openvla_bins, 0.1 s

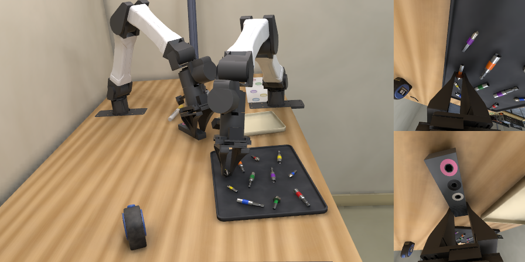R 2 5 1091, 28 96 10, 82 -29 49, 29. L 74 99 852, -4 100 5, 100 3 8, 17. Camera 466, -9 -91 -41

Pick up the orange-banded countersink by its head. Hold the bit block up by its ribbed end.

126 126 128 129 126 129 83 128 127 128 128 129 128 25
